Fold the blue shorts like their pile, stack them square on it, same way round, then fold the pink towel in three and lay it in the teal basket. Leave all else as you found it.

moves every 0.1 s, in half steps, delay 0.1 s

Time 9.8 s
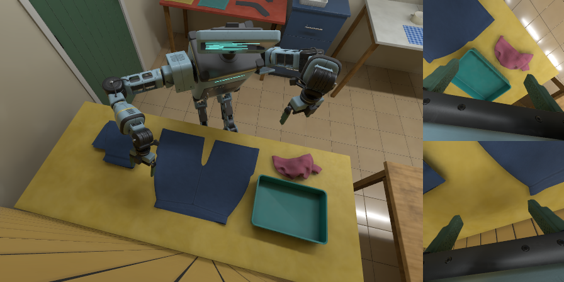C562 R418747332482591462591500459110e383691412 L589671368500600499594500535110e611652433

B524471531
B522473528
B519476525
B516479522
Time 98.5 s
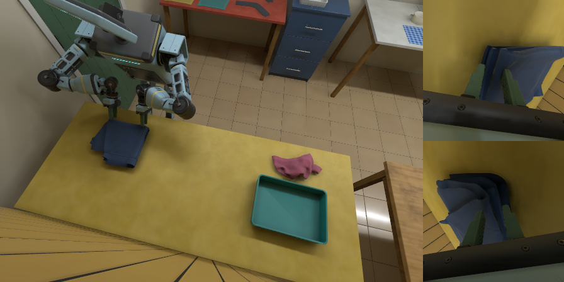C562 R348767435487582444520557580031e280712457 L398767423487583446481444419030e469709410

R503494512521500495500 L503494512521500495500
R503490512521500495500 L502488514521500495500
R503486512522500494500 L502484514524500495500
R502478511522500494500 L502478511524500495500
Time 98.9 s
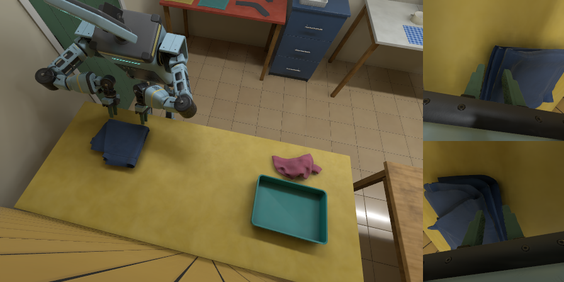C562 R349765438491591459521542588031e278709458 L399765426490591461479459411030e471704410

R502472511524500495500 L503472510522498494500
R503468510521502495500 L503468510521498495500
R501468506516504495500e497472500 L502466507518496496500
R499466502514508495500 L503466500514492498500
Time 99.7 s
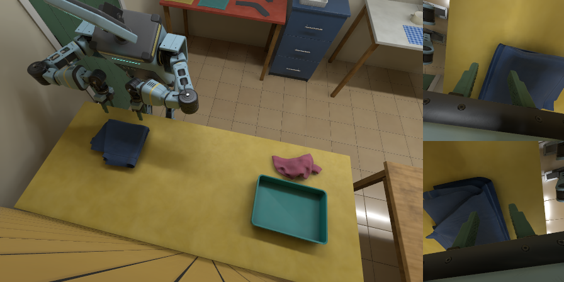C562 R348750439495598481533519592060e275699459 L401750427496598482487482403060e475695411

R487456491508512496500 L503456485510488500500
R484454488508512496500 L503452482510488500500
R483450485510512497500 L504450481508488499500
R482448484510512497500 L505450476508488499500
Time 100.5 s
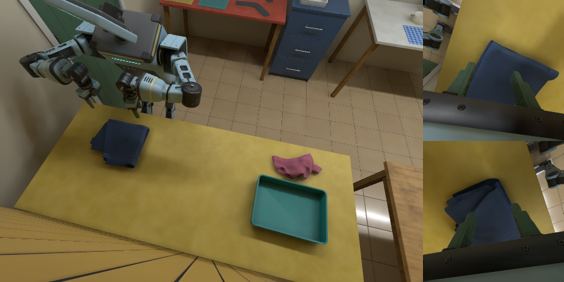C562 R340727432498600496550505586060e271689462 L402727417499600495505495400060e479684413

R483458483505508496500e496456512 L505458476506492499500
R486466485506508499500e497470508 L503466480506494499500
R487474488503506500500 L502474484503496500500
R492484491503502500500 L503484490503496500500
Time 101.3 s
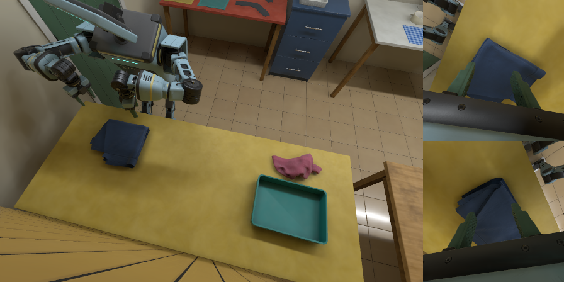C562 R337718428500600500556500583060e271681464 L403718412500600500511500401060e479681414

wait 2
B500501500
B500502500
B500503500
B500505500
B499507500
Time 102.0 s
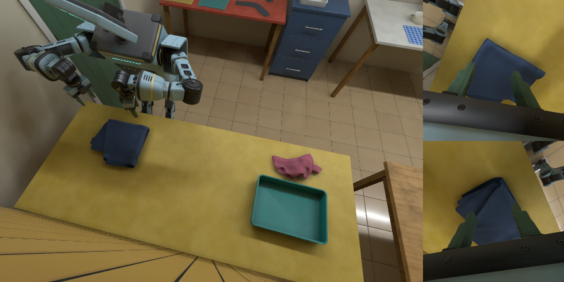C562 R338718428500600500556500583060e272681464 L404718412500600500511500401060e480681413

R500500500 B499508500
B499509500
B499510500
B499511500
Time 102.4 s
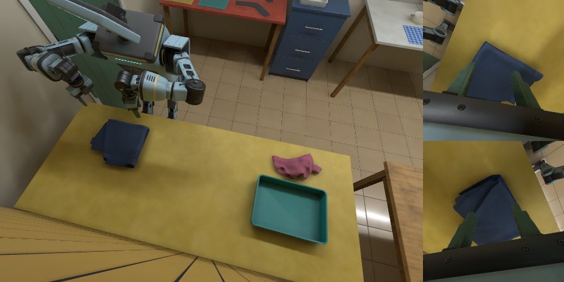C562 R341718427500600500556500583060e276681463 L408718411500600500511500401060e484681413

B500512500
B500514500
B499516500
B498517500
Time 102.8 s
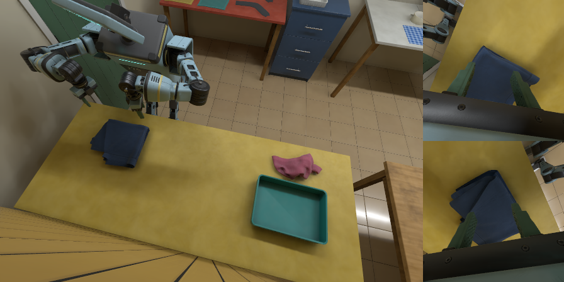C562 R347718426500600500556500583060e282681462 L414718410500600500511500401060e490681412

R502500501 B498518500
B499519500
B499520500
B499522500
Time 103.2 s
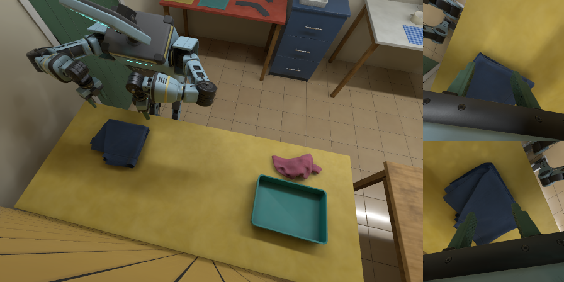C562 R355718425500600500556500583060e291681460 L422718409500600500511500401060e498681410

B498523500
B498524500
B498525500
L500500500 B498526500
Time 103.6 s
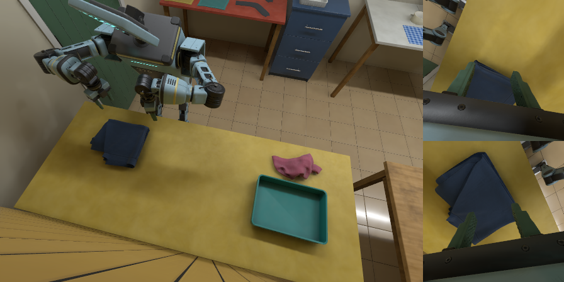C562 R365718423500600500556500583060e301681459 L432718407500600500511500401060e509681408

B498527500
B498528500
B498529500
B498530500
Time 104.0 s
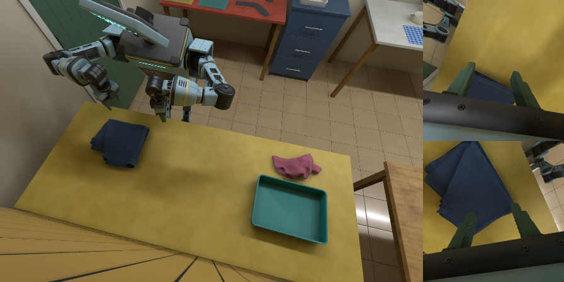C562 R377718421500600500556500583060e313681456 L444718405500600500511500401060e521681406

B498531500
B498532500
B498533500
B498534500
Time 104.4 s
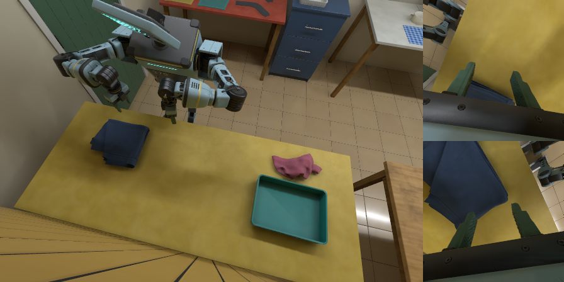C562 R391718418500600500556500583060e327681454 L458718402500600500511500401060e535681403

B497534500
B497534500
B498536500
B498537500
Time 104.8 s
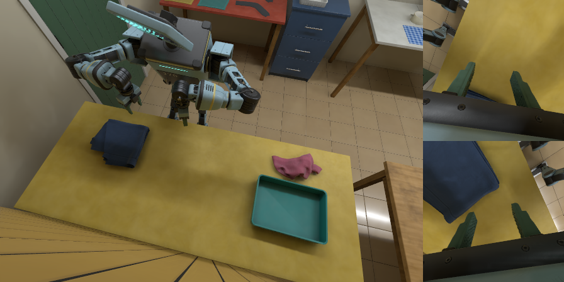C562 R408718415500600500556500583060e343681451 L475718399500600500511500401060e551681400

B497537500
B497537500
B497538500
B497538500
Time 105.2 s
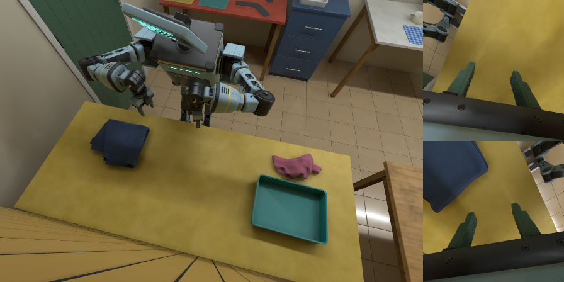C562 R423718412500600500556500583060e359681448 L489718396500600500511500401060e567681398

B498539500
B498539500
B497540500
B497540500
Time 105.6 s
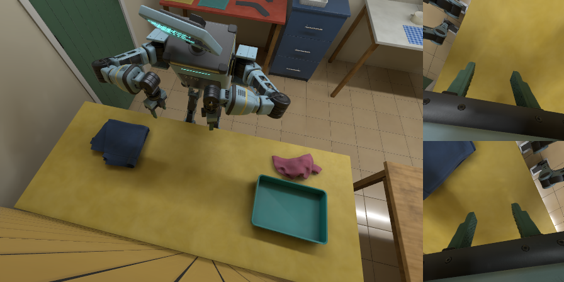C562 R442718408500600500556500583060e376681445 L509718392500600500511500401060e584681394

B497540500
B497540500
B497540500
B497540500
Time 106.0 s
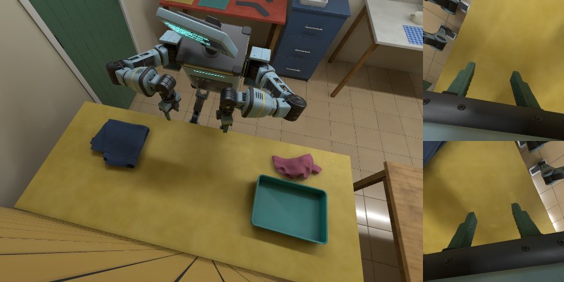C562 R457718406500600500556500583060e394681441 L524718390500600500511500401060e602681391

B497541500
B497541500
B498540500
B498540500
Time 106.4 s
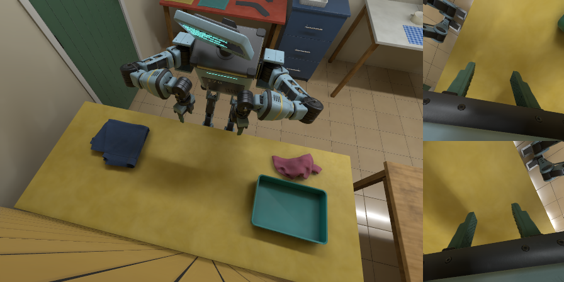C562 R475718402500600500556500583060e412681438 L542718386500600500511500401060e620681388

B497540500
B497540500
B497540500
B497540500
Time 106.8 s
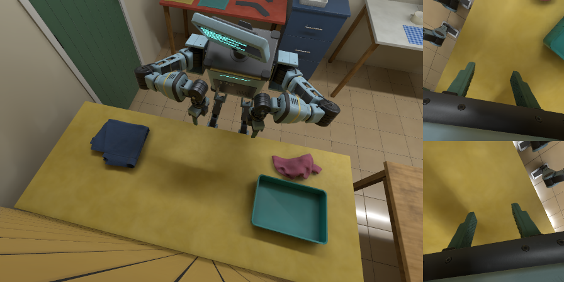C562 R495718399500600500556500583060e429681435 L562718383500600500511500401060e637681384

B497540500
B497539500
B498538500
B498538500
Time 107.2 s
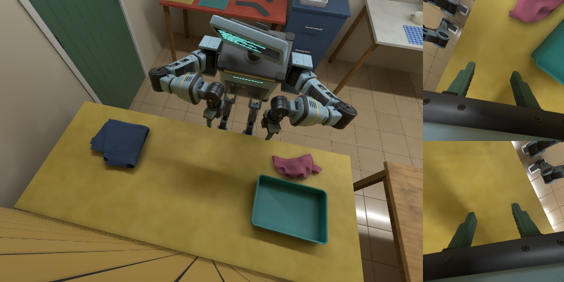C562 R510718396500600500556500583060e447681432 L577718380500600500511500401060e655681381

B497537499
B497537499
B497536500
B498535501
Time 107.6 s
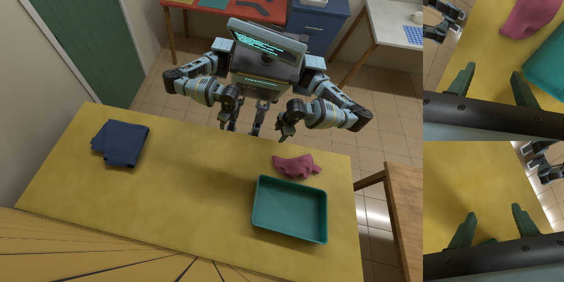C562 R528718393500600500556500583060e463681429 L595718377500600500511500401060e671681378

B498535500
B498535500
B497534500
B497533500
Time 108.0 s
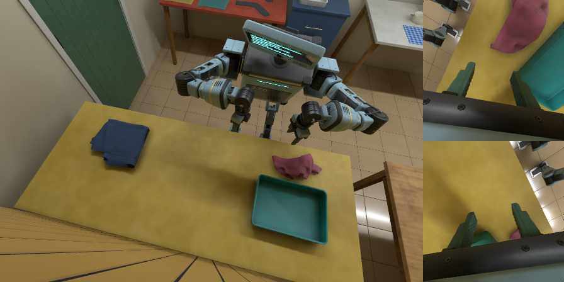C562 R542718390500600500556500583060e478681426 L609718374500600500511500401060e686681375

B498531500
B498530500
B498530500
B498530500
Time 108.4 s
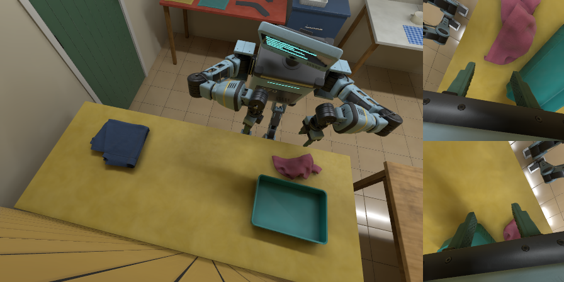C562 R555718387500600500556500583060e491681423 L622718371500600500511500401060e699681373

B498529500
B498527500
B498525500
B498525500
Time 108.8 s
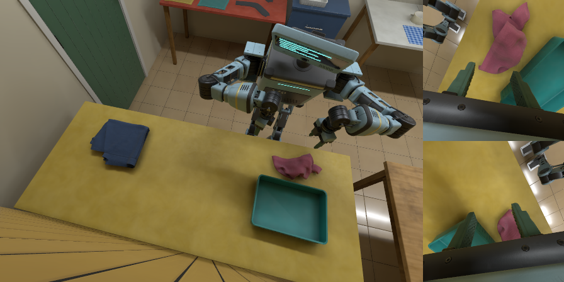C562 R569718385500600500556500583060e503681421 L636718369500600500511500401060e711681371

B499524500
B499523500
B498522500
B498520500
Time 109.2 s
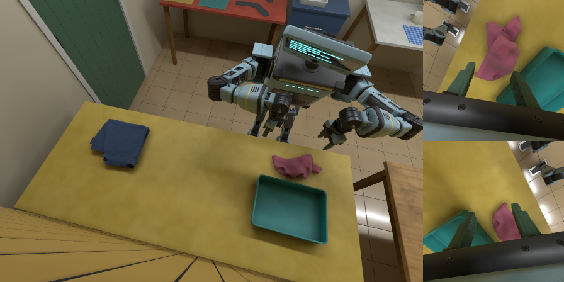C562 R578718383500600500556500583060e514681419 L645718367500600500511500401060e722681369

B499519500
B499518500
B499517500
B499516500
